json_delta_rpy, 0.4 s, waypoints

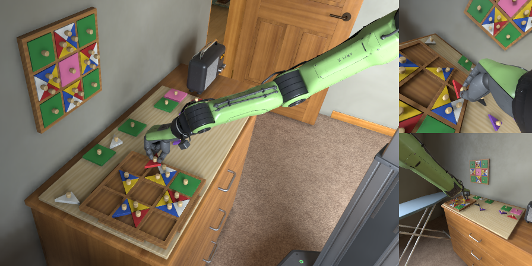R 497 -582 86, 0 -8 -100, 41 -91 7, 3, tips 15 34 124, 16 60 126, 7 44 72, -10 40 64. Base. Camera 1006 16 802, -60 -52 -61, -71 69 11

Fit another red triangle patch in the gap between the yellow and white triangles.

{"arm": {"position": {"x": 2.0, "y": 1.2, "z": -0.6}, "grip": 0.00, "thumb": {"thumb_x": 0.5, "thumb_y": 3.0, "thumb_z": -0.8}, "index": {"index_x": -0.1, "index_y": -2.9, "index_z": -0.9}, "middle": {"middle_x": 0.0, "middle_y": -0.1, "middle_z": -0.2}, "ring": {"ring_x": 0.0, "ring_y": 0.0, "ring_z": -0.1}}, "base": {"forward": -0.1, "left": 0.0, "turn_left": -0.1}}
